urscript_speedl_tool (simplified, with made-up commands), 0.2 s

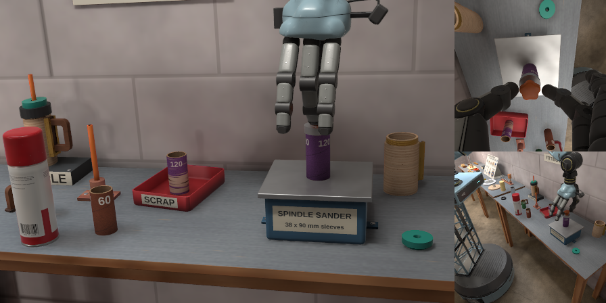R 129 223 908, 0 100 -1, -34 -1 -94, 37, tips 0 -31 175, 30 95 176, 0 29 178, -30 95 176. Base. Camera 424, -2 30 95, 100 6 0

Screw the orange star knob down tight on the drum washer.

speedl(in_tool([0.001, -0.002, 0.001, 0.01, -0.03, -1.73]), a=5)
rq_move(189)
set_thumb([0.000, 0.000, 0.000])
set_index([0.000, 0.085, -0.050])
set_middle([0.000, 0.000, 0.000])
set_ring([0.000, 0.065, -0.037])
set_base([0.000, 0.000, 0.00])
